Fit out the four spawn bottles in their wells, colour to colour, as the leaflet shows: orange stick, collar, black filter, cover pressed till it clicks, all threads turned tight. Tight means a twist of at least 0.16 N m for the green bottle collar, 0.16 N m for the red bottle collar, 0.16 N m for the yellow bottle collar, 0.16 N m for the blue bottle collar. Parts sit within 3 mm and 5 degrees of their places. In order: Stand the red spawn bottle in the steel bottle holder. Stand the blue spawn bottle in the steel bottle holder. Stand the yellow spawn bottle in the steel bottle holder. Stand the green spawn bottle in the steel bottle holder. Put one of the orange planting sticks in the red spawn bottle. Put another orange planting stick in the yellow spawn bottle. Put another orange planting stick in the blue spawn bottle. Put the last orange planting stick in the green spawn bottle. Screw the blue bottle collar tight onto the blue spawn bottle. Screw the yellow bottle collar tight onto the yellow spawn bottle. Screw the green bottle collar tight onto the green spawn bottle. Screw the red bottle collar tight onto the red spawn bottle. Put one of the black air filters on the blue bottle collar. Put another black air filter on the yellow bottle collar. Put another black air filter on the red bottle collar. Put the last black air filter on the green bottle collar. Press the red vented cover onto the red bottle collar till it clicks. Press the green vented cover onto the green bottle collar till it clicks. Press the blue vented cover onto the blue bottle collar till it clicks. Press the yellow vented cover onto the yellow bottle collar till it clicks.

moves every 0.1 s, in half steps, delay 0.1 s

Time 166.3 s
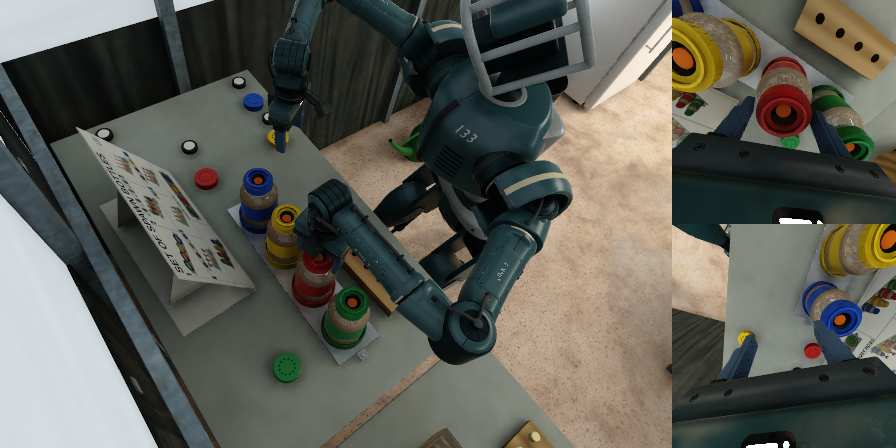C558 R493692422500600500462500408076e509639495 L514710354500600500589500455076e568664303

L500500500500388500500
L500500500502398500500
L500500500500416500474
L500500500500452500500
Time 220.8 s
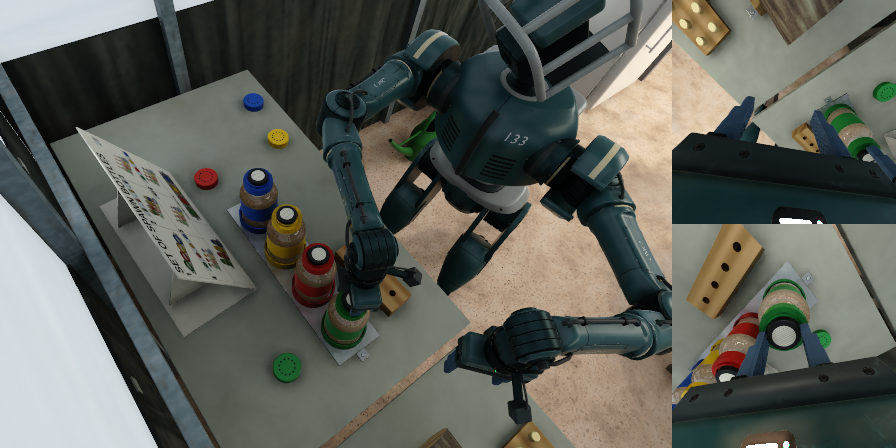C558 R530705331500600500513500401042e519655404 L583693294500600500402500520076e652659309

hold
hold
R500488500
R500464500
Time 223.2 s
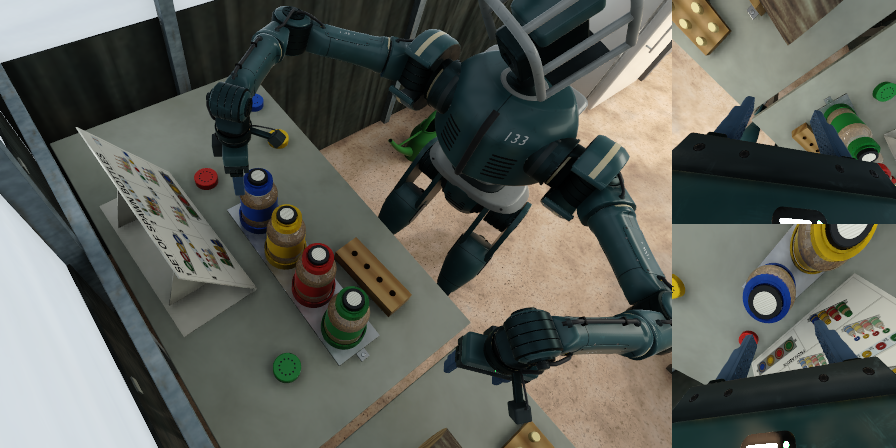C558 R464701401500600499514499401078e490657470 L582693294500600500402500520076e652658309

R440554566e501522539
R441558561
R442564559
R445570556
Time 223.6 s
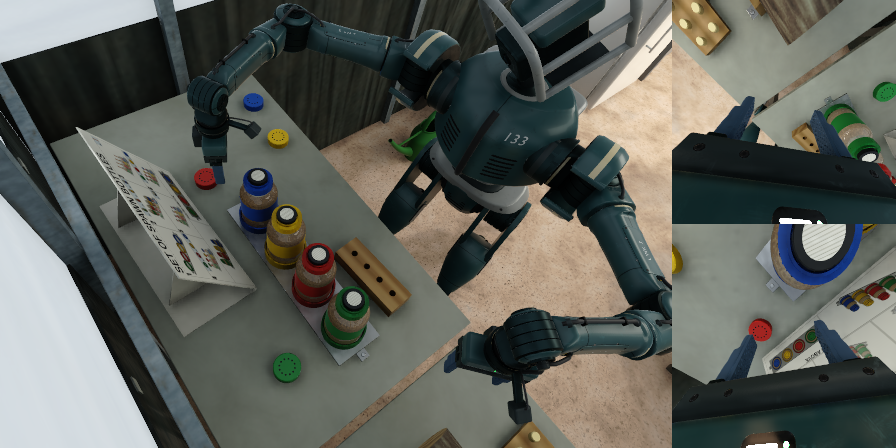C558 R451714415500600500514500401078e491662478 L583693294500600500402500519076e652659309

R449574555
R453576552
R457572545
R467562533
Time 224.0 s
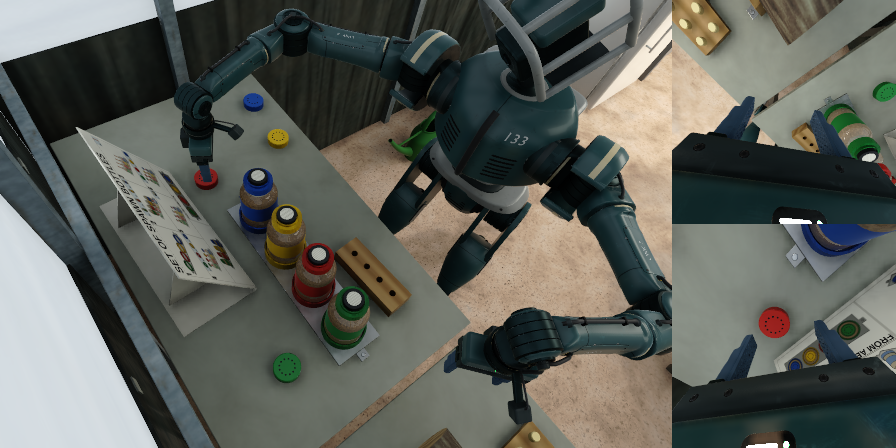C558 R440730427500600500514500401078e491668481 L582693294500600500402500520076e652659309

R480542519
R494518508
hold
R500498500
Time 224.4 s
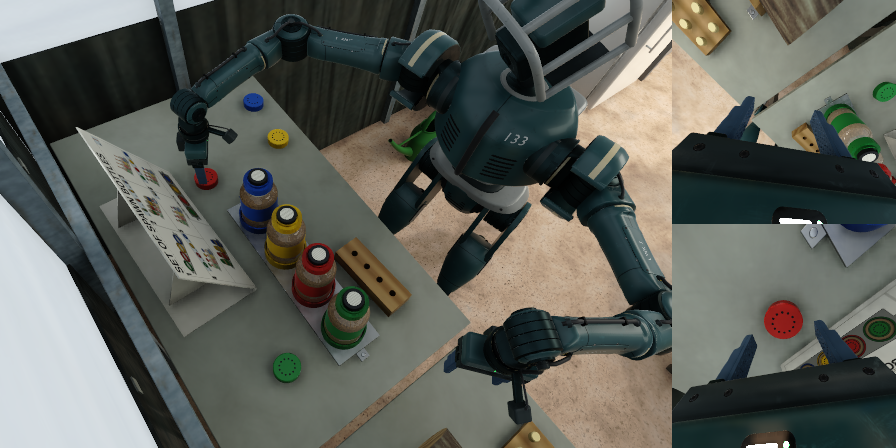C558 R438736429500600500514500401078e491670481 L583693294500600500402500519076e652659309

hold
R500512500
R502536500e496504491
R502550500
R500548500
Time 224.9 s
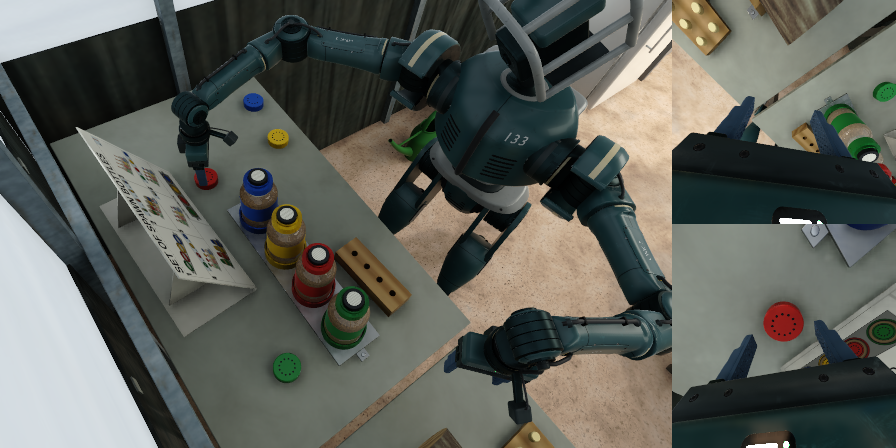C558 R438741429500600500514500401078e491671480 L583693294500600500402500519076e652659309

R500536502
R500516500
R500504500
hold
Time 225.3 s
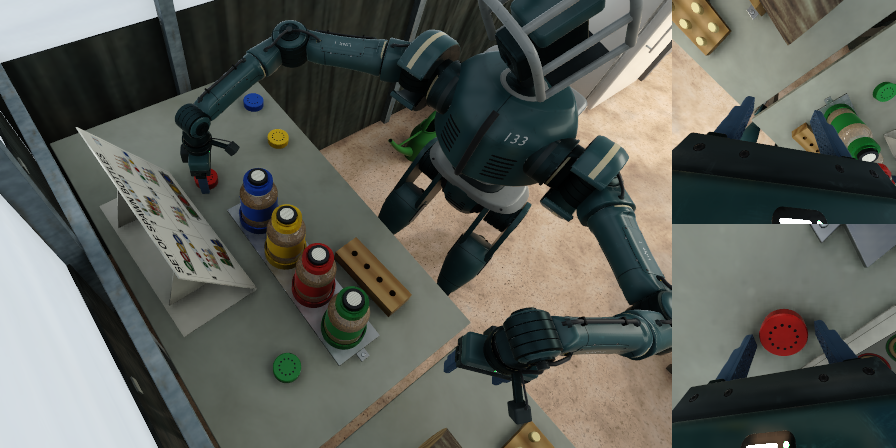C558 R438747429500600500513500401078e491673479 L583693294500600500402500520076e652659309

R500500500500500500466
hold
hold
hold
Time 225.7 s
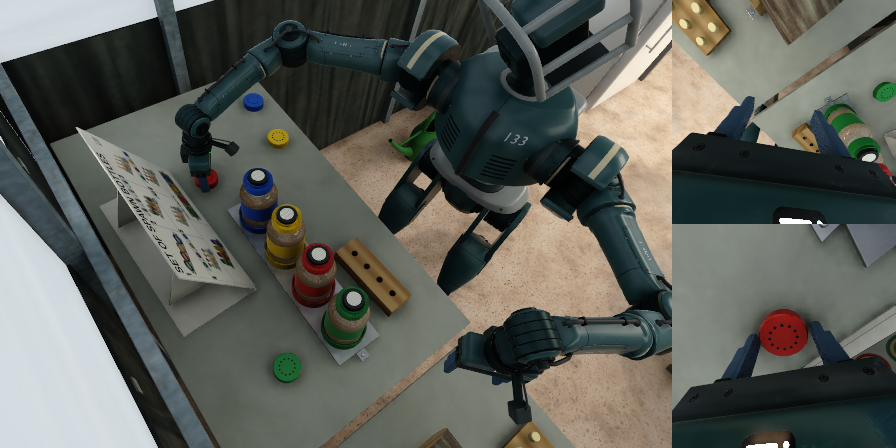C558 R438747429500600500513500401064e491673479 L583693294500600500402500520076e652659309

hold
hold
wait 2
R500478498
R503454493
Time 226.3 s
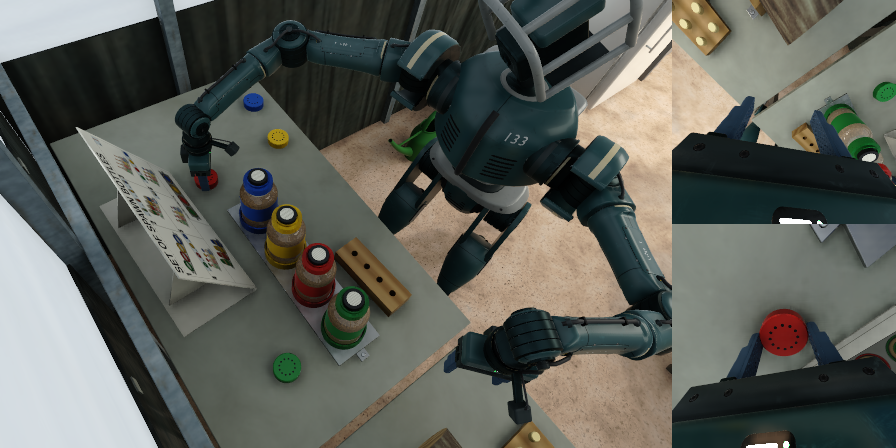C558 R438746429500600500514500401059e491673479 L582693294500600500402500520076e652659309

R507442470
R511440444
R517442424
R523446416
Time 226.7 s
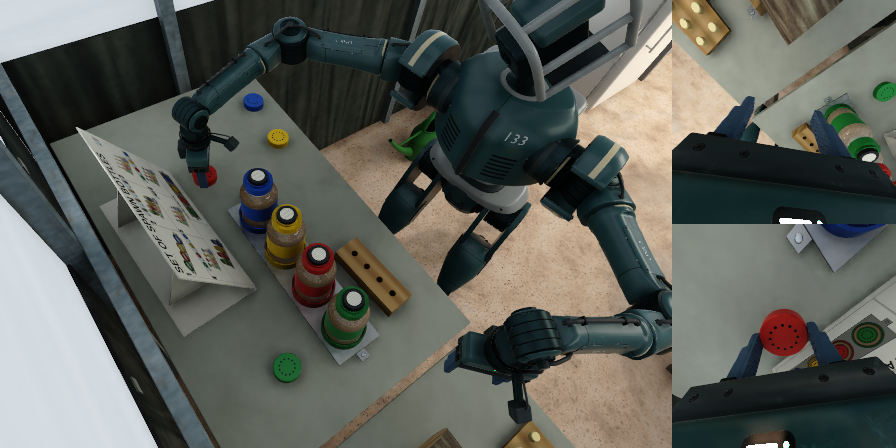C558 R440734421500600500513500401059e490669474 L583693294500600500402500519076e652659309

R529448413e496476441
R533452412
R539452413
R546454415
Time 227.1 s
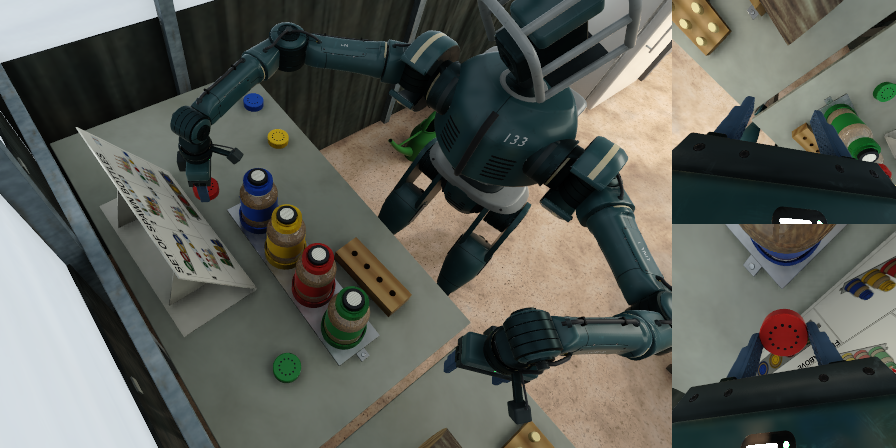C558 R446722401500600500513500401059e489664461 L583693294500600500402500520076e652659310

R549456421
R553456422
R560458424e510474446
R565458429
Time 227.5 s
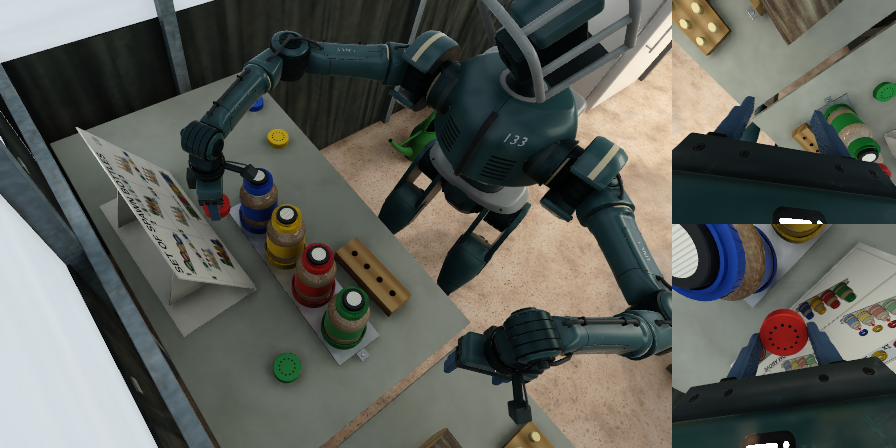C558 R457712384500600500513500401059e491660449 L582693294500600500402500520076e652659309

R571460434
R576460439
R579462444
R582464448e517476461
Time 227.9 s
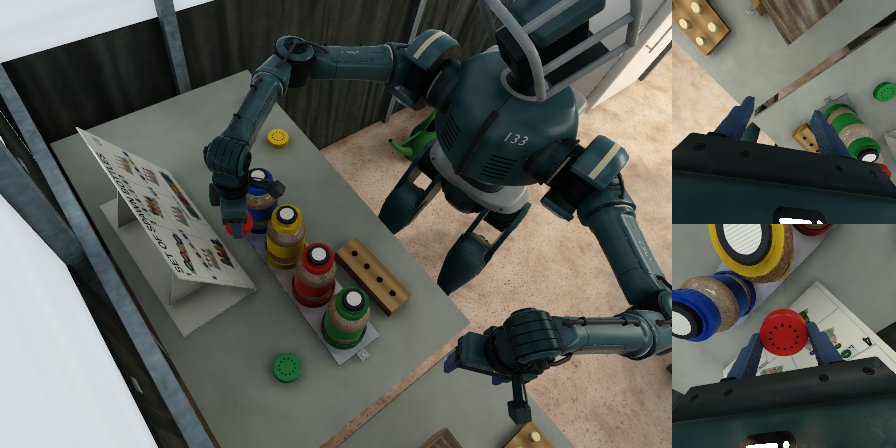C558 R471705371500600500513500401059e493657442 L582693294500600500402500519076e652659309

R587466453
R591470458
R594472463
R593476470
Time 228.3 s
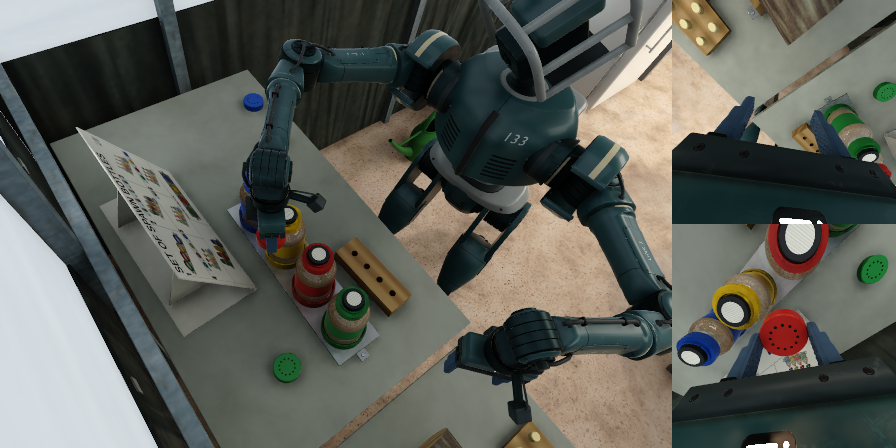C558 R492696359500600500513500401059e498652432 L583693294500600500402500519076e652659309

R581482477e518482471
R562488483
R535494492
hold
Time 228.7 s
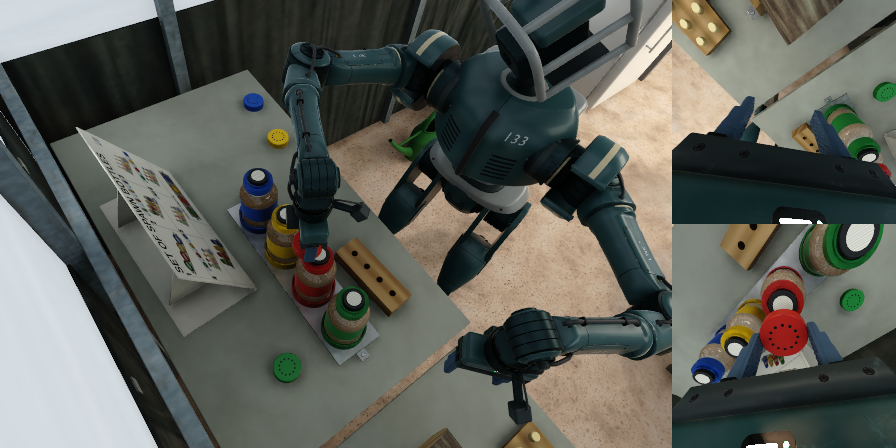C558 R507693354500600500513500401059e501649428 L583693294500600500402500520076e652658309

hold
hold
R513510501
R523522503
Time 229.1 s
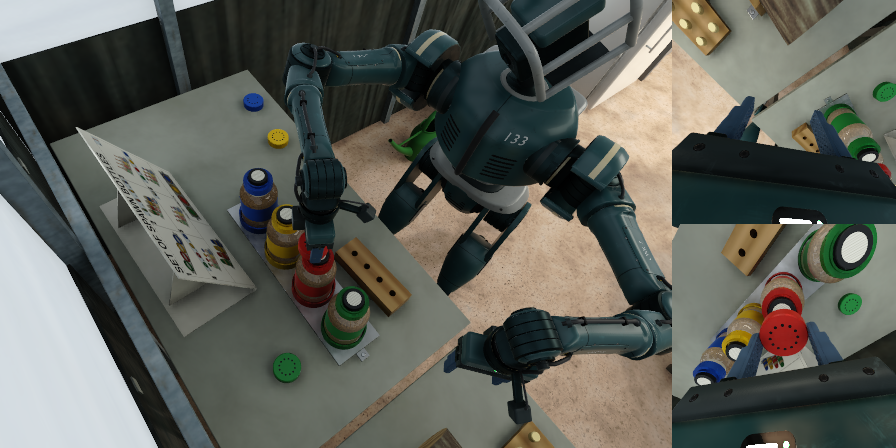C558 R509693354500600500513500401059e501649428 L582693294500600500402500520076e652659309

R517536504
R507544503
R502540501
R500532500
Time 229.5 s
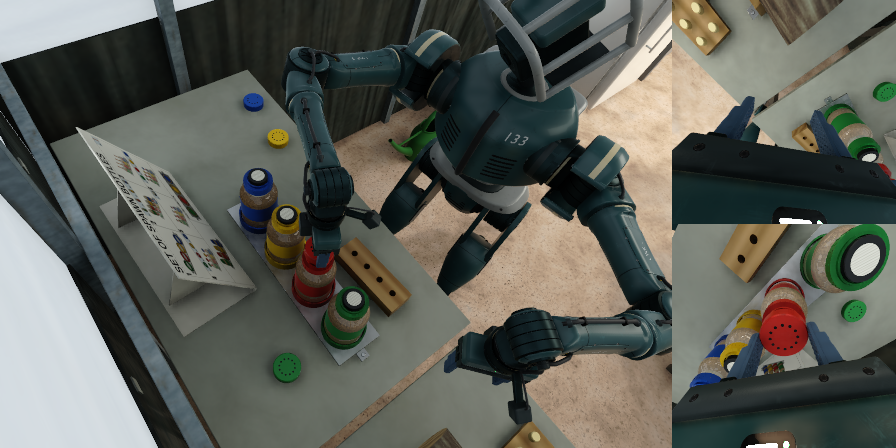C558 R512701355500600500514500401059e500653428 L582693294500600500402500520076e652659309

R500518500
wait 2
R498506500
R498510500
R500516500
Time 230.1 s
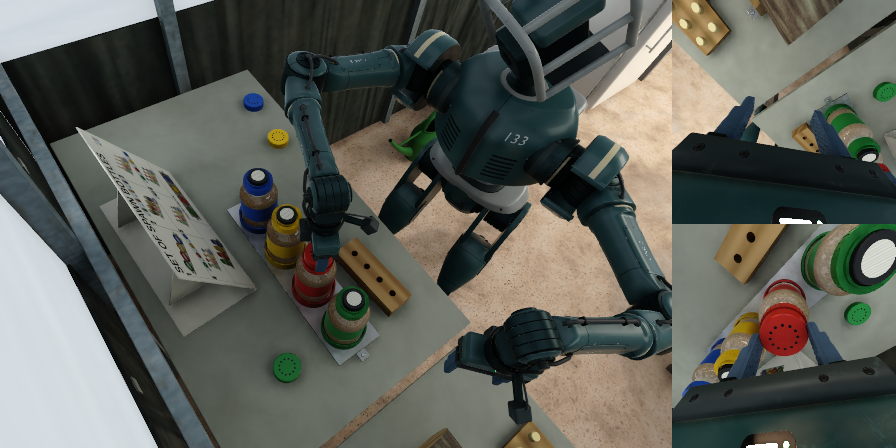C558 R512704355500600500514500401059e499654428 L583693294500600500402500519076e652659309

R500522500
R500524500
R498526500
hold
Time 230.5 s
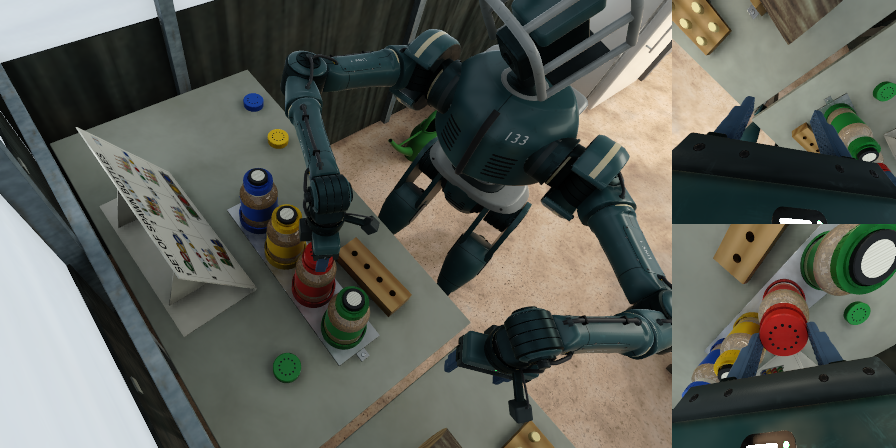C558 R512704355499600499513499401059e499654428 L583692294500600500402500520076e652658309

R500526500
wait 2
R500510500
R500496500
R500494500
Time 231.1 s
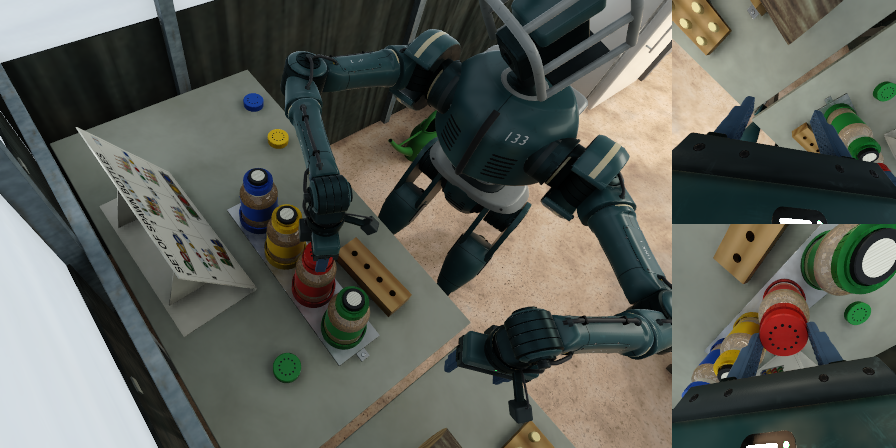C558 R512704355500600500513500401059e499655428 L583693294500600500402500519076e652659309

hold
hold
R500494500
R500500500
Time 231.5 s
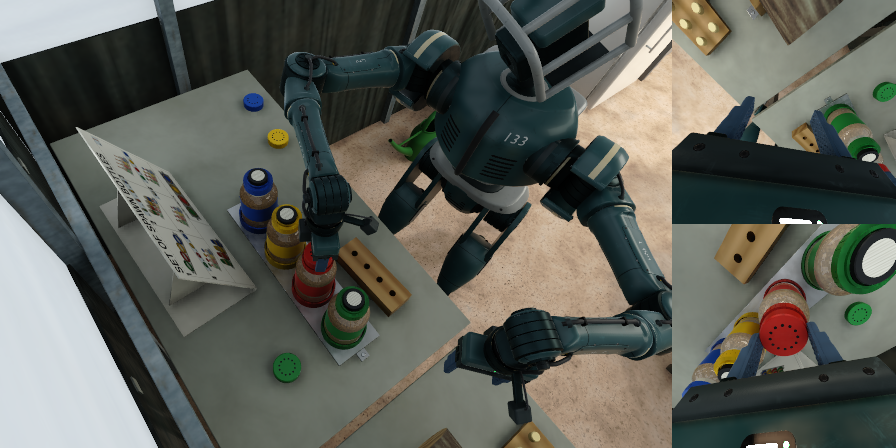C558 R512704355500600500513500401059e499655428 L582693294500600500402500519076e652659309

hold
hold
hold
R500500500500500500510
hold
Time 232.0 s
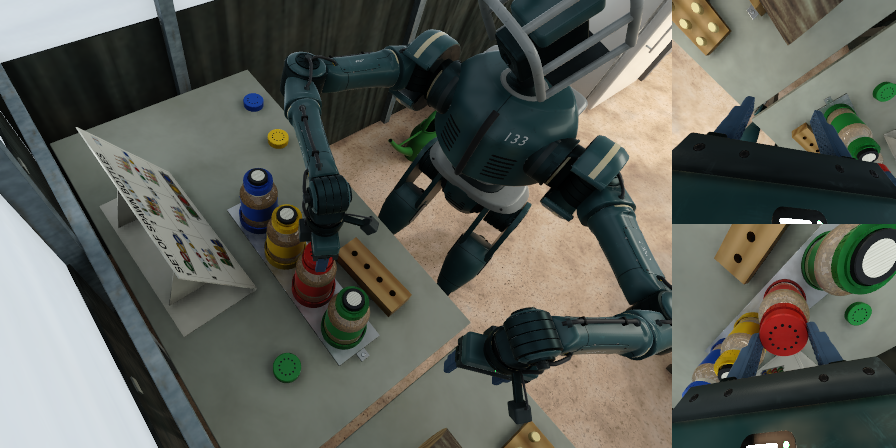C558 R512704355500600500513500401059e499655428 L582693294500600500402500520076e652658309

hold
hold
R500498500
R500482500
R498462500
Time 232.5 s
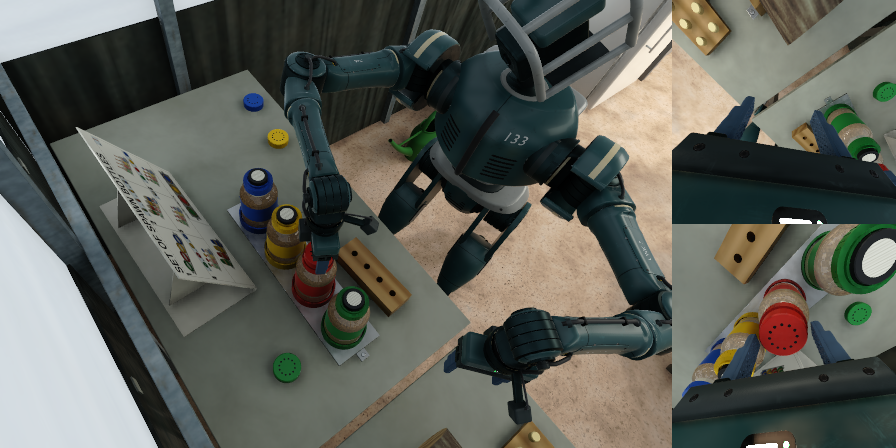C558 R512704355500600500513500401069e499655428 L583693294500600500402500520076e652659309

R494452508
R488452519
R484464528
R481476531
